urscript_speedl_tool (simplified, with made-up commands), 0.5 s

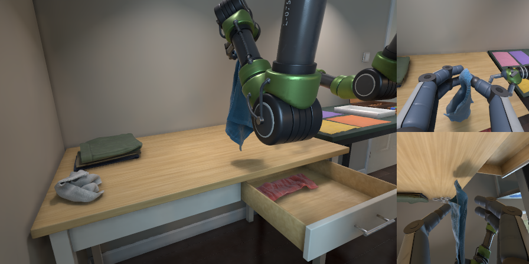R 315 163 968, -58 57 -57, 70 0 -71, 43, tips 0 -31 145, 12 30 146, -12 30 146. L 142 -58 869, -11 44 89, 99 -4 14, 0, tips 0 6 141, 12 -7 144, -12 -6 144. Base. Camera 1184, -1 26 97, 100 5 0

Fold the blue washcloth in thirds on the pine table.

right: speedl(in_tool([0.000, 0.000, 0.000, 0.00, 0.00, 0.00]), a=5)
right: rq_move(166)
right: set_thumb([0.000, 0.000, 0.000])
right: set_index([0.000, 0.000, 0.000])
right: set_middle([0.000, 0.000, 0.000])
left: speedl(in_tool([0.000, 0.013, 0.000, 0.00, 0.00, 0.00]), a=5)
left: rq_move(255)
left: set_thumb([0.000, 0.000, 0.000])
left: set_index([0.000, 0.000, 0.000])
left: set_middle([0.000, 0.000, 0.000])
set_base([0.000, 0.000, 0.000])
